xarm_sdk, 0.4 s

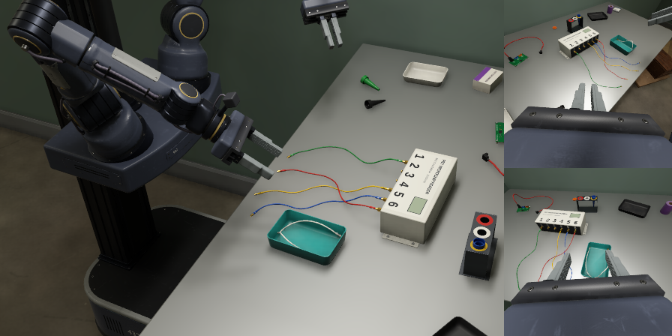R 547 -218 198, 79 19 -58, 24 -97 2, 66. L 485 240 215, 55 -60 -57, -73 -68 1, 11. Camera 1182 -1253 1179, -43 65 -63, 87 48 -10
right.set_servo_cartesian([546.5, -218.4, 197.6, 177.9, -54.4, 15.8])
right.set_gripper_position(510)
left.set_servo_cartesian([485.0, 239.5, 214.5, 179.2, -54.9, -46.3])
left.set_gripper_position(85)

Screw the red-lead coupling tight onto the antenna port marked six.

right.set_servo_cartesian([523.4, -235.0, 215.7, 178.9, -54.8, 17.0])
left.set_servo_cartesian([485.3, 239.7, 214.5, 179.2, -54.9, -46.3])
